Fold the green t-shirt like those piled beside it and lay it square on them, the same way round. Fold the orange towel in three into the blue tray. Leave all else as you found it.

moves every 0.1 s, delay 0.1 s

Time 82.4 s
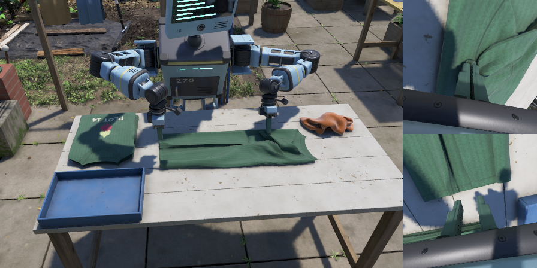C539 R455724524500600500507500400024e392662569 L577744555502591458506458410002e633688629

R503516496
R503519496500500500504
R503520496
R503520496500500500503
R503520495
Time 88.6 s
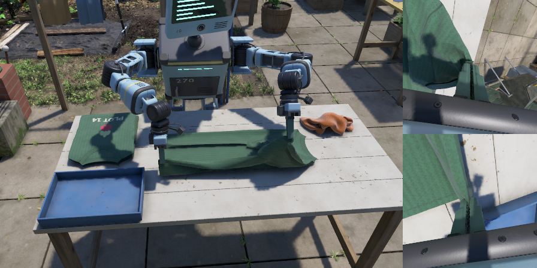C539 R460731491502596472507472404003e405670562 L584702491504581442506442419002e612673593

R500502489496500500500 L502507473497500500500
R501503490496500500500 L503510474497500499500
R501503491497500500500 L502511475497500500500
R500503490497500500500 L502513476497500500500
R500504490496500500500 L502514478
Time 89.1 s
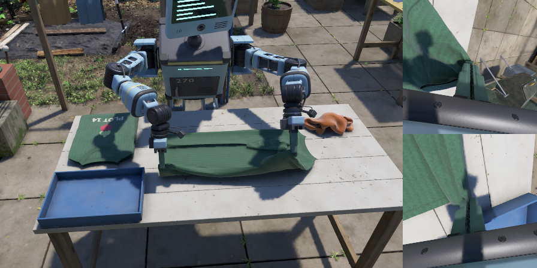C539 R460732484502594466507466406003e408672561 L585708475504578438505438422002e601677583

R500505492496500500500 L502516479498500500500
R500505493497500499500 L502518480497499500500
R501505493497500499500 L502519482497499500500
R501505493497500500500 L501519483498500500500
R500506494497500500500e503500499 L501520484498500500500
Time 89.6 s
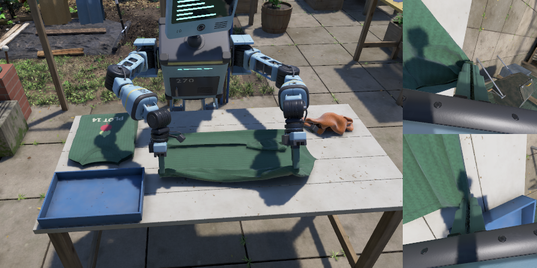C539 R460735481503592461507461408003e409674561 L586717465504576435506435424002e594682578

R500506495497500500500 L501520487497500500500e489508493
R500503497498500500500 L501512493
L501503498
hold
R500500500
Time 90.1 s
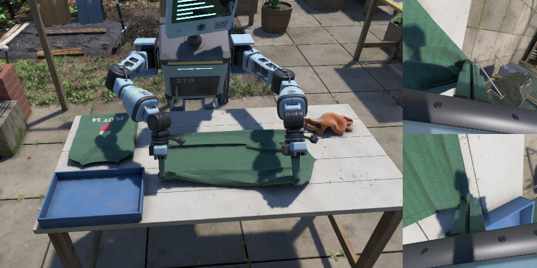C539 R460737479503591458507458410003e410674560 L587723461504574433505433426002e589685575

hold
hold
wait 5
R500500502499500500500 L500502507
R500501504498500500500 L501504514501500500500
R499500505 L502505517
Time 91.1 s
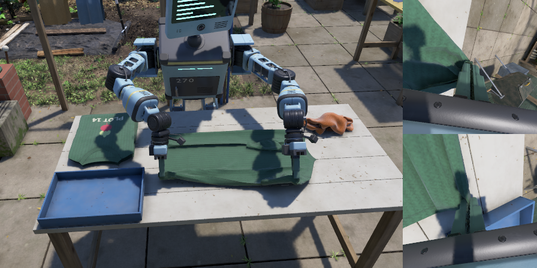C539 R460737479503590458507457410003e409674560 L587724462504574433505433426002e591685576

R499500505498500500500 L501505516501500500500
R499501504 L501506516502500500500
R500501504498500499500 L501506516
R500500505 L501506516501500500500
R500500505498500500500 L501506517501500500500
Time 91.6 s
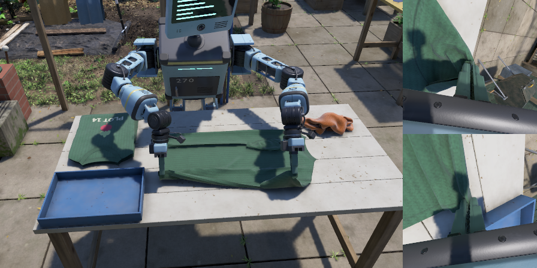C539 R460737482504589454506454411003e405672562 L587727472504576435506435424002e603686583

R499500506497500500500 L501503518
R499500507497500500500 L500500519501500500500
R499499507498500500500 L500498520e514496512
R500499507498500500500 L499499520501500500500e514494515
R500499508497500500500 L500500521
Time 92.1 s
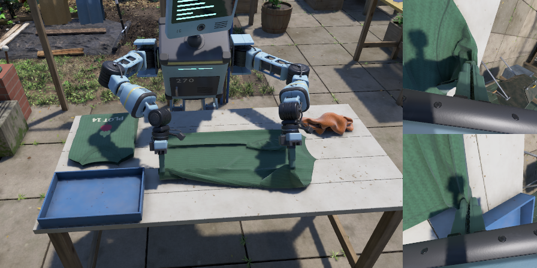C539 R460737486504587450506450413003e402670563 L588728483505577436506436423002e611685591

R500498507497500500500 L500499520501500500500
R499500507497500500500 L500500520
R499499507497501499500 L499499519501500500500
R499499508497500499500 L499499520
R500499507497500500500 L499499520501501500500
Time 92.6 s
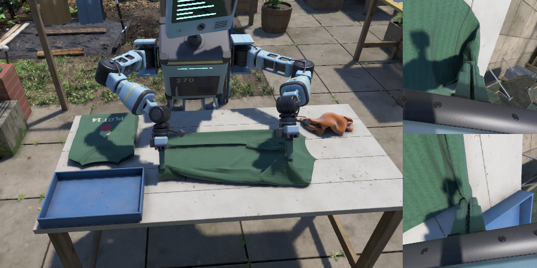C539 R460737490504584446506446416003e399669565 L587728493505578438506437422002e617685597

R500500507 L500500520502500500500
R500500507498500500500 L500501520
R499500507497500500500 L499501520
R499501508497500500500 L498501520501500500500
R500501508497500500500 L499501520
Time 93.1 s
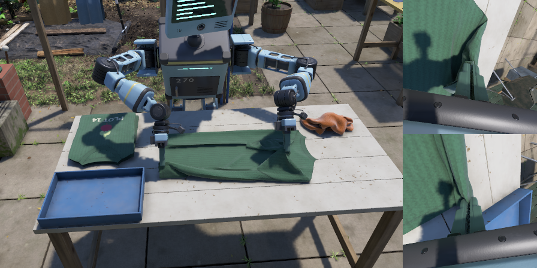C539 R459737494504581442506442419003e396668566 L587728504505579439506439421002e622685605

R500501507497500500500 L499501520501500500500
R499501507497500500500 L499501520
R499501507497500500500 L499501519501500500500e507497513
R499501508497500500500 L498501520
R499501507498500500500 L499501519501500500500
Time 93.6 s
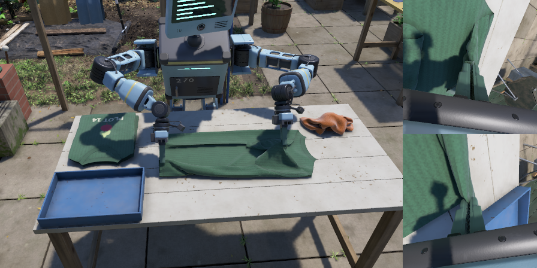C539 R459737498504578438506437422003e393668567 L586728515505580440506440420002e626685612

R500500504 L500500511
R501500501499500500500
hold
R500501500
hold
